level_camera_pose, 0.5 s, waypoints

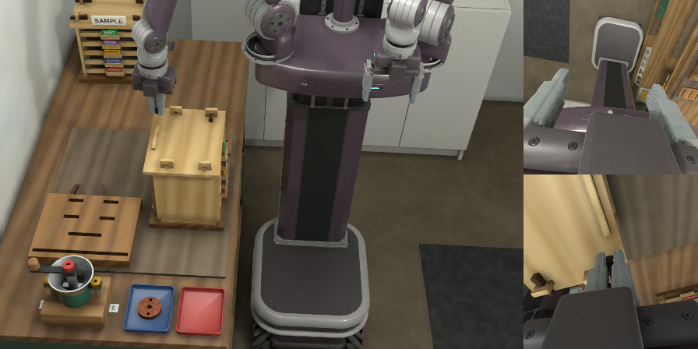R -215 1189 1352, 0 100 5, -99 -1 15, 9. L 322 1044 1253, 0 100 0, -100 0 3, 94. Base. Camera 1457, 3 72 69, 100 -3 0
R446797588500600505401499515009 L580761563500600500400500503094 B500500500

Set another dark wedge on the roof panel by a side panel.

R454805584502600504404500528000
